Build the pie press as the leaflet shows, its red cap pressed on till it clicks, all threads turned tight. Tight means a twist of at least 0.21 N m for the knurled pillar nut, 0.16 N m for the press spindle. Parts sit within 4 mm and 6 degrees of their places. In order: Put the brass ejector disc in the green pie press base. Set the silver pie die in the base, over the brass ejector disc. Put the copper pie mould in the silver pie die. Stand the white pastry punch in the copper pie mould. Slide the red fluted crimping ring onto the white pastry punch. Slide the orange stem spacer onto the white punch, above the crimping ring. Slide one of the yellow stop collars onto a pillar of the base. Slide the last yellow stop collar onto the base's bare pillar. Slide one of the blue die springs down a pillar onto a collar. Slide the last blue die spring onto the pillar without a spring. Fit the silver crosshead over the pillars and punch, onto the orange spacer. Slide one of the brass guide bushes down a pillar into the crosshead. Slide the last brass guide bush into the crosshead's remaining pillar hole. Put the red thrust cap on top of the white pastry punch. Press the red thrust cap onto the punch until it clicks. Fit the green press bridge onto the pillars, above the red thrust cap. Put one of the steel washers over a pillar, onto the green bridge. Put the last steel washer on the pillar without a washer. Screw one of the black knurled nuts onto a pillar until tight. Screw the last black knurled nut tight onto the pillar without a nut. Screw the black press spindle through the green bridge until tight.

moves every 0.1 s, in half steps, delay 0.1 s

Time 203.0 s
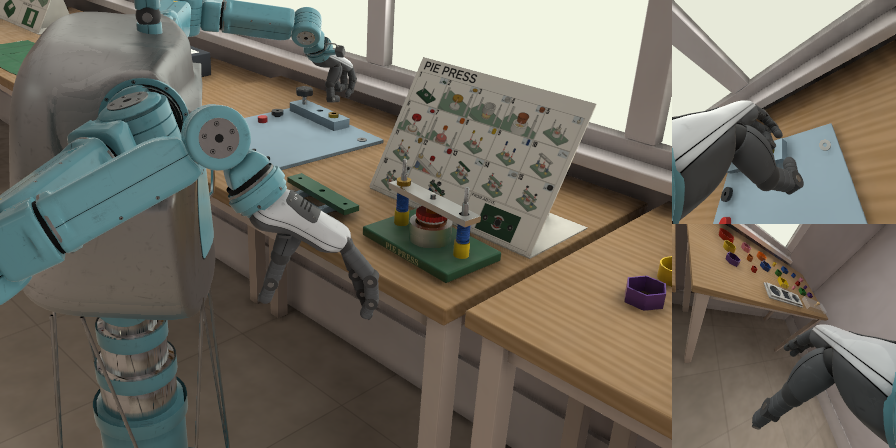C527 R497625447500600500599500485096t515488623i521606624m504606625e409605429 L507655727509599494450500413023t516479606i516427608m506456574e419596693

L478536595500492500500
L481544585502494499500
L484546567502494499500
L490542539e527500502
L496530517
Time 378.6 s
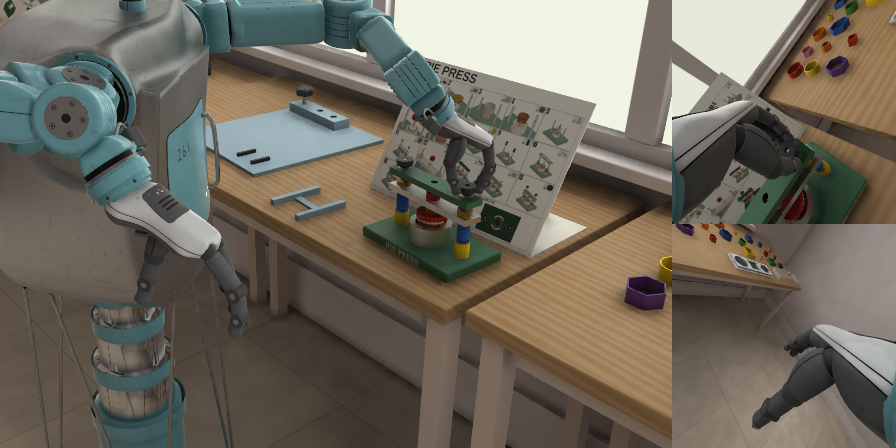C527 R465616427500600500591500460096t515488623i521606624m504606625e370563441 L560641566502600500402502479024t516474625i524436626m506435626e508584626

L501500502500606500500
L499500503499600503500e478498557
L499502503499592503500e486496534
L501500502498586501500
L502500504497580499500
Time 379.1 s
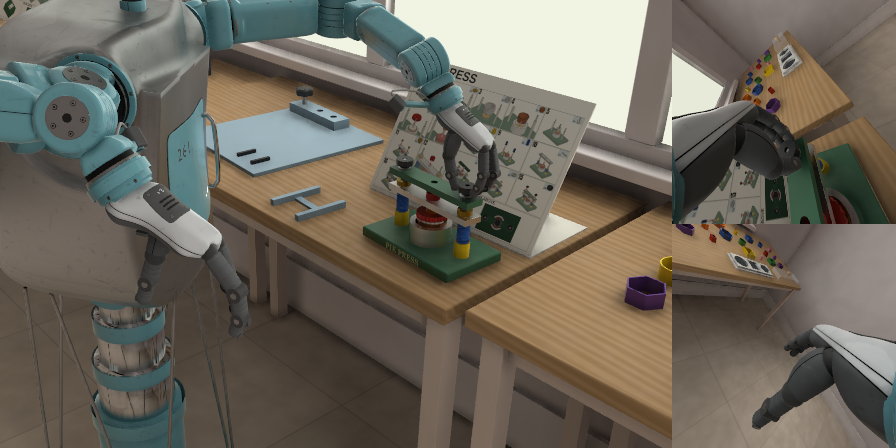C527 R465616427500600500591500460096t515488623i521606624m504606625e370563441 L560642566501600499422501563024t516474624i524436626m506435626e503583643

L503500503498578501500
L503500503500580500500e510548472
L503498501500584500500e515560453
L503500503500586500500
L503500503500588500500
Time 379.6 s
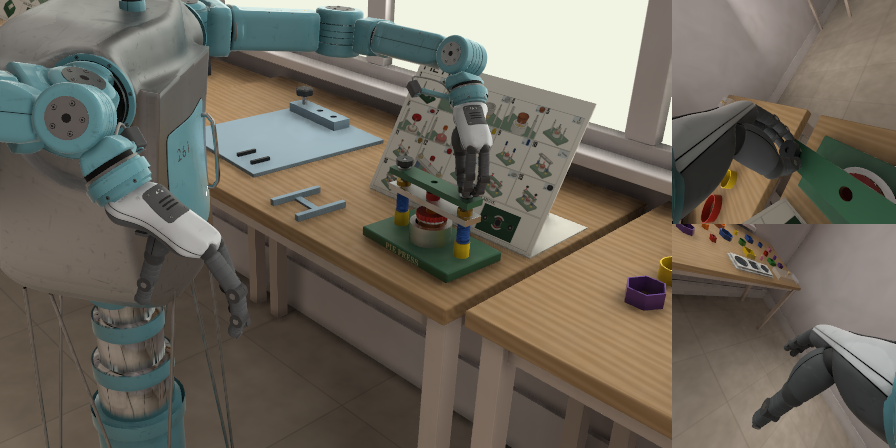C527 R465616428500600500592500460096t515488623i521606624m504606625e370563441 L560642566500600499493501600024t516473624i524435626m506435626e506595635

L503500501498578501500
L503500501499546503500
hold
hold
L501500502502496499500t498485496m500507497
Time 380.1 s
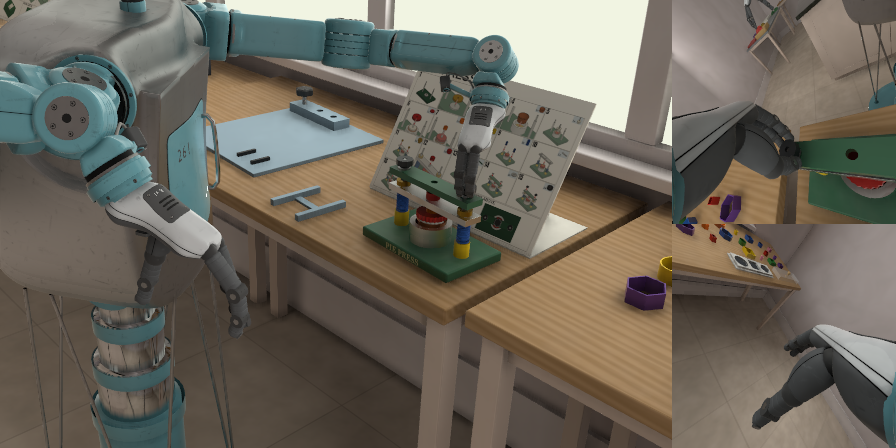C527 R465616428500600500592500460096t515488623i521606624m504606625e370563441 L560642566498600498529502596024t517473624i524435626m506435626e509594621

L503500501502488499500t499493499i499504499m500503499
L503500501500456500500t500501500i500499500m500499500
L503500501500426500500
L501500502500412500500t501501500i500498500m500498500
L500500500500410500500t501502500i500498500m500498500
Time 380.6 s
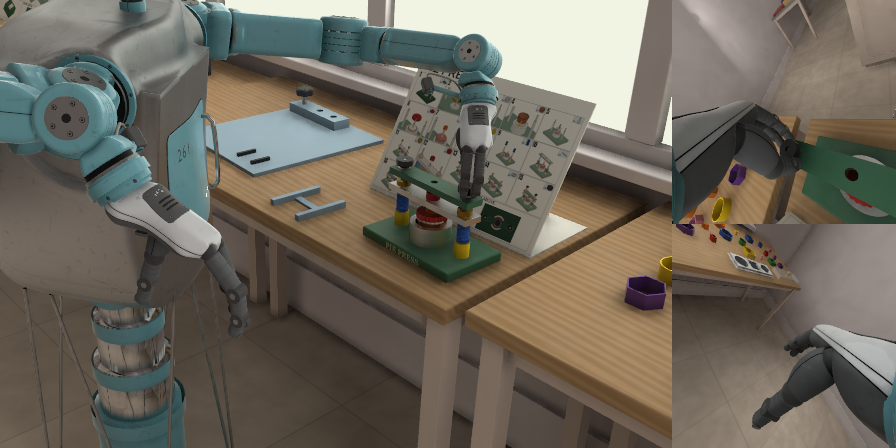C527 R465616428500600500592500460096t515488623i521606624m504606625e370563441 L560642566499600499493501600027t516475625i525433626m506433626e506596632

L500500500497412499500t500504500i500496500m500497500e479474556
L499500498497414499500i499494499m500495499
L497500499497416499500t499502500i499496499m500497499e495482515
L498500496500412500500t499501500i499498500
L502500499500404500500i500501500
